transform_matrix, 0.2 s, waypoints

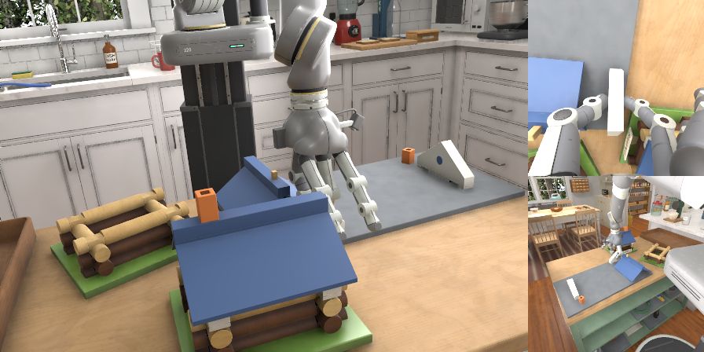R 648 224 70, 5 2 -100, 93 37 5, 22, tips 0 -25 176, 30 124 157, 0 21 179, -30 125 157. Base. Camera 1346 147 410, -93 -1 -36, 2 100 -7
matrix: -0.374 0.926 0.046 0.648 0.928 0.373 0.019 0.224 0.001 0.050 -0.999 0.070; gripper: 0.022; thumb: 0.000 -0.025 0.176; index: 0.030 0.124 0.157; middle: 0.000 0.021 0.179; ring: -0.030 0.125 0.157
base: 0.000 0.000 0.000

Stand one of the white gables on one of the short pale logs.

matrix: -0.374 0.926 0.046 0.648 0.928 0.373 0.019 0.224 0.000 0.050 -0.999 0.069; gripper: 0.004; thumb: 0.000 -0.004 0.168; index: 0.030 0.120 0.161; middle: 0.000 -0.008 0.164; ring: -0.030 0.118 0.163
